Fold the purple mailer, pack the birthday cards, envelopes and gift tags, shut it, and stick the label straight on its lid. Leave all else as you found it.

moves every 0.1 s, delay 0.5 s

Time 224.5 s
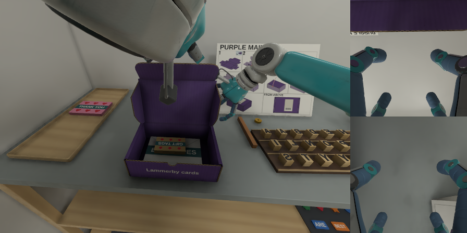C535 R536566357454582533572513568094t500446623i554500623m500553623r446500623e585523271 L500506321507521598428568490076t500545623i545500623m500455623r455500624e438466300 E503535

L502502522523500499500
L501508510514500499500
L500516497e500525499
L499517491e486539499
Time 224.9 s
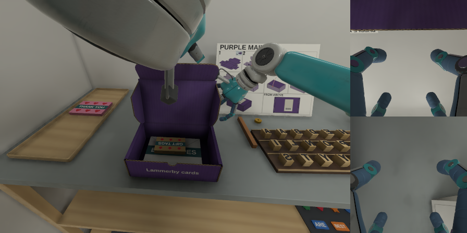C535 R536566357454582533572513568094t500446623i554500623m500553623r446500623e585523271 L501505323507515599428569494076t500545623i545500623m500455623r455500624e439466300 E503535

L498516489e483543497
L498516489e487538495
L499516490500500501500e491534493
L499518493i503500500e493528493
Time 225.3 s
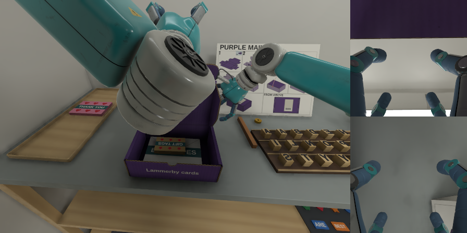C535 R536566357453582533572514568094t500446623i554500623m500553623r446500623e585523271 L501507331507486599430570515076t500545623i545500623m500455623r455500624e444470299 E503535

L499518496e497521494
L499519499i504500500e500515495
L499519500499500501500i505500500
L499517502492500501500
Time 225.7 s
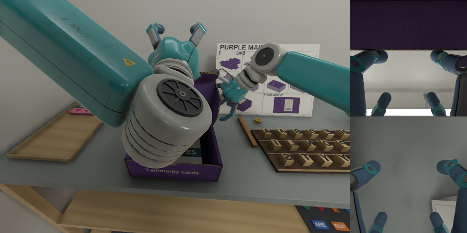C535 R536566357453582533572514568094t500446623i554500623m500553623r446500623e585523271 L501514327507485599430570515076t500545623i543500623m500455623r455500624e439486298 E503535

L500515503485500502500i505500500
L500509501481500503500
L500503497479500502500e490494503
L499501495478500502500
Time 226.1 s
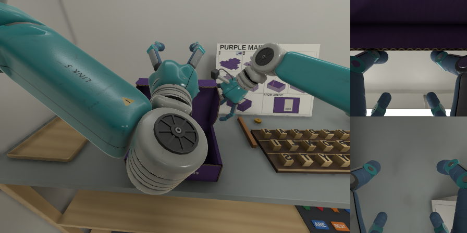C535 R536566357454582533572513568094t500446623i554500623m500553623r446500623e585523271 L501522325507485599430570515076t500545623i543500623m500455623r455500624e438496296 E503535

L499502495478500502500
L499505493476500502500t500502500i504500500
L499508490473500502500e492499500
L499510489472500502500i505500500e493499500
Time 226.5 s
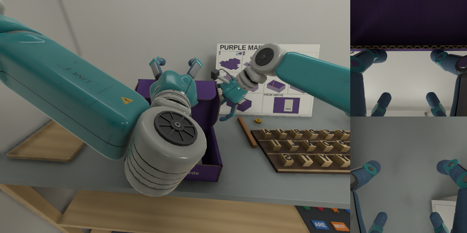C535 R536566357454582533572513568094t500446623i554500623m500553623r446500623e585523271 L501529326507504600429570503076t500545623i545500623m500455623r455500624e435498295 E503535

L499509490474500502500e494499500
L500506493483500502500
Li499500500
Li497500500r500500499
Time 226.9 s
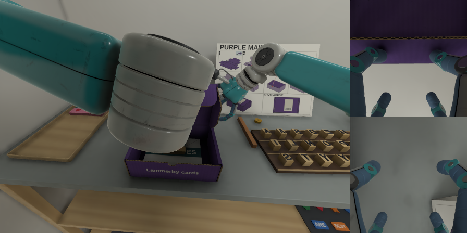C535 R536566357453582533572514568094t500446623i554500623m500553623r446500623e585523271 L501530324507536593427566479075t500544623i545500623m500455623r455500624e430496296 E503535

Lm500500501
L500497500498500500500
L501486500488500501500m500500501
L501474502477501502500t500496500i496500500r504500500
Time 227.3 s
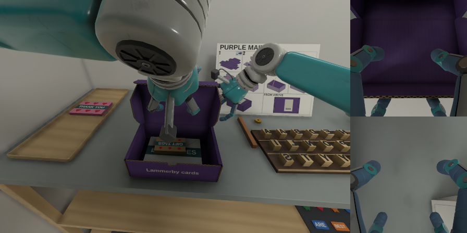C535 R536566357454582533572513568094t500446623i554500623m500553623r446500623e585523271 L500535319505566575426553458077t500546623i549500623m500455623r455500624e428495296 E503535

L501470505471501502500t500495500i495500500r505500500
L501472508471500502500i495500500
L501478507476500502500t500496500i493500500m500508499r506500500
L502484505483500501500t500499500i498500500m500503499r501500500e506482504
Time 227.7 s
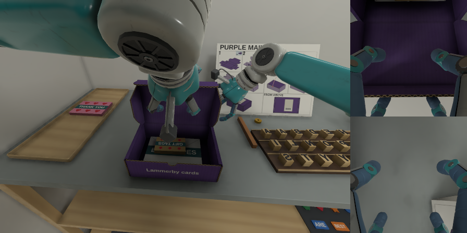C535 R536566357454582533572513568094t500446623i554500623m500553623r446500623e585523271 L500535319505568573426552457078t500546623i546500623m500455623r455500623e428495296 E503535

L501492502491500500500t500497500i496500500m500503500r504500500e502486503
L500496501t500501500i501500500r499500500e500494501
Lt500501500m500501500
Lt500501500
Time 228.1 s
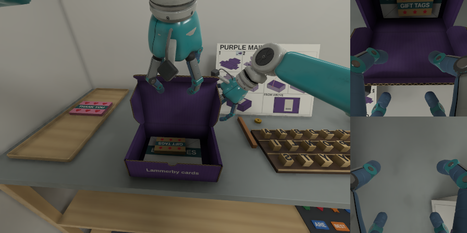C535 R536566357454582533572513568094t500446623i554500623m500553623r446500623e585523271 L501525321503590543424530442073t500542623i542500623m500455624r459500623e428488298 E503535

L500499501498500501500i499500500r500500501
L500498514489500502500t500496499i493500499m500506499r506500499
L502498528480500502500t500499500i499500500m500501500r501500500
L503506532477500501500i501500500
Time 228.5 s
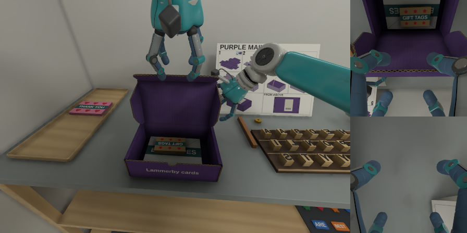C535 R536566357453582533572514568094t500446623i554500623m500553623r446500623e585523271 L501521322502596528424520438067t500539623i539500623m500459623r462500623e430483299 E503535

L502515527480500501500t500500501m500499501
L500519511485500501500i501500500r499500500
L499519497490500500500i499500500m500501500r501500500
L498518491497499500500t500499500r501500500
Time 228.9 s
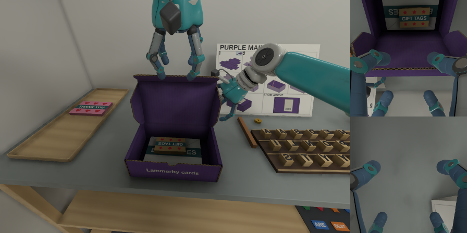C535 R536566357454582533572513568094t500446623i554500623m500553623r446500623e585523271 L501521325501598521424514437065t500539623i538500623m500461623r462500623e432482300 E503535

L499517490503499500500t500496500i496500500m500504500r504500500
L499514486510500500500t500496499m500505499
L498512482514500499500t500489497i486500497m500515496r514500497
L497511481512500499500t500483495i477500493m500523492r523500493
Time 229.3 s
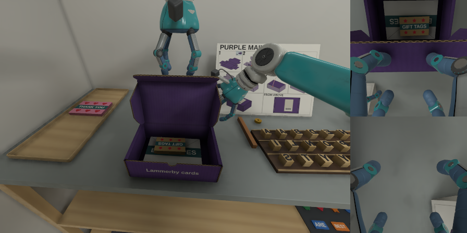C535 R536566357454582533572514568094t500446623i554500623m500553623r446500623e585523271 L502527335499600491424494436064t500538623i538500623m500461623r462500623e443481299 E503535

L497511483508499500500t500484495i477500492m500522492r522500492
L498511485506499500500t500492499i487500497m500512497r511500497
L498510486506500500500t500499502i496500501m500503501r502500501
L498508490t500503502i501500502m500499502r498500502
